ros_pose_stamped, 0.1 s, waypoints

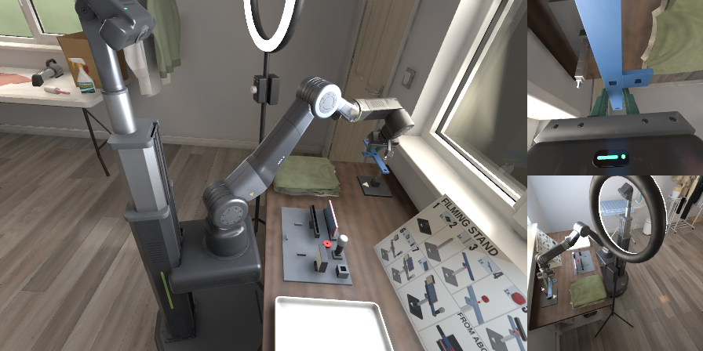R 731 250 203, 13 55 -82, -97 23 0, 25. Base. Camera 32 -608 743, 19 79 -59, 98 -19 6
pose: {position: {x: 0.7309, y: 0.2505, z: 0.2035}, orientation: {x: -0.591, y: 0.750, z: 0.184, w: 0.233}}
gripper: {position: 0.0254}
base: {forward: 0.0000, left: 0.0000, turn_left: 0.000}

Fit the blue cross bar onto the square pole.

pose: {position: {x: 0.7502, y: 0.2612, z: 0.2082}, orientation: {x: -0.610, y: 0.734, z: 0.191, w: 0.231}}
gripper: {position: 0.0002}
base: {forward: -0.0001, left: -0.0001, turn_left: 0.000}
